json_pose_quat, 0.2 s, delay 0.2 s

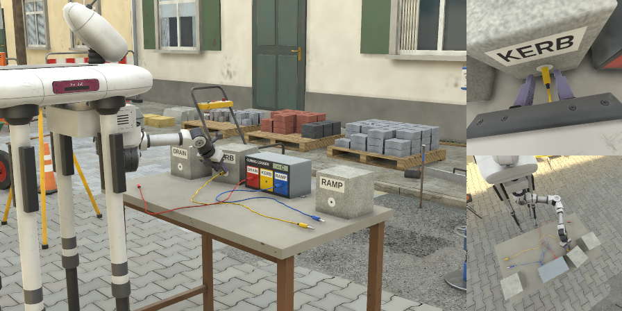R 881 235 869, 68 14 -72, 19 -98 0, 36. Base. Camera -765 -1611 1440, 67 72 -20, 73 -68 -1
{"arm": {"position": [0.881, 0.235, 0.869], "rotation": [0.037, -0.923, -0.090, -0.372], "gripper": 0.036}, "base": [0.000, 0.000, 0.000]}

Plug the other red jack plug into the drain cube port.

{"arm": {"position": [0.825, 0.284, 0.911], "rotation": [0.067, -0.913, -0.160, -0.369]}}
